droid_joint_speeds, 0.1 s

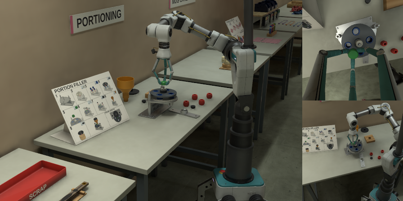R joints 122 20 -104 91 -65 86 52, 489 35 201, 1 1 -100, -96 -26 -1, 28, tips 0 -18 198, 18 11 199, -19 12 199. Torso joints 294. Base. Camera 656 2280 900, -4 -94 -34, -100 4 0

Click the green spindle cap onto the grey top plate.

[-0.07, 0.06, -0.05, 0.08, -0.08, -0.08, 0.01, 0.92, 0.000, 0.000, 0.000, 0.000, 0.000, 0.000, 0.000, 0.000, 0.000, 0.000, 0.000, 0.000, 0.00]
